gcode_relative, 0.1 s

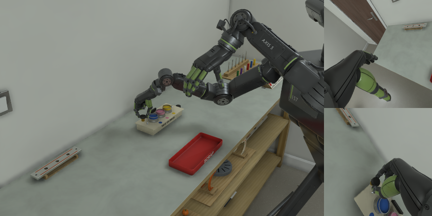R 597 -464 102, 0 -1 -100, 90 -45 0, 10, tips 14 30 124, 16 66 125, 7 44 63, -10 42 56, -22 42 51. L 534 44 450, 0 0 -100, -100 0 0, 96, tips 15 12 123, 21 -106 124, 4 -106 125, -13 -107 122, -28 -104 102. Base. Camera 964 929 885, -28 -84 -46, -95 31 0

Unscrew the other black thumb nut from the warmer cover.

T1 G91 G1 X4.2 Y3.1 Z-0.6 A0.2 B-0.1 C-3.9 S0.0
T2 G91 G1 X0.3 Y0.4 Z-0.1
